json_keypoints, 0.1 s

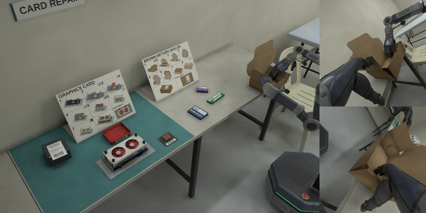R 517 -143 824, 31 -9 -95, 1 100 -9, 96, tips 15 -12 123, 21 95 127, 4 106 125, -13 107 122, -28 104 102. L 438 166 901, 35 -41 -84, -55 64 -54, 96, tips 15 13 123, 21 -106 124, 4 -107 125, -13 -107 122, -28 -104 102. Base. Camera -289 1687 1988, 60 -50 -63, -64 -77 0
{"right": {"points": [479.6, -132.8, 937.2, 516.7, -201.1, 828.9, 517.8, -85.6, 818.6], "thumb": [15.3, -12.2, 122.6], "index": [20.5, 95.2, 126.9], "middle": [3.8, 106.3, 125.1], "ring": [-12.8, 106.7, 121.9], "little": [-28.1, 104.4, 102.2]}, "left": {"points": [395.3, 214.9, 1002.0, 405.8, 202.9, 869.7, 469.4, 128.8, 932.4], "thumb": [15.0, 12.8, 122.6], "index": [20.7, -106.4, 123.9], "middle": [4.2, -106.6, 124.9], "ring": [-12.5, -106.9, 121.6], "little": [-28.1, -104.4, 102.2]}, "base": [0.0, 0.0, 0.000]}

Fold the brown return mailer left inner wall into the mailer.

{"right": {"points": [480.2, -129.6, 927.9, 516.5, -201.4, 821.5, 517.2, -86.2, 807.4], "thumb": [14.6, -11.6, 123.0], "index": [24.5, 94.7, 126.8], "middle": [3.6, 105.8, 125.2], "ring": [-12.9, 106.3, 121.9], "little": [-28.2, 104.3, 102.2]}, "left": {"points": [418.1, 174.8, 1014.1, 418.0, 175.6, 880.8, 482.8, 93.4, 930.7], "thumb": [15.1, 12.7, 122.7], "index": [20.8, -107.6, 123.5], "middle": [3.9, -106.0, 125.0]}, "base": [-0.1, 0.0, 0.000]}
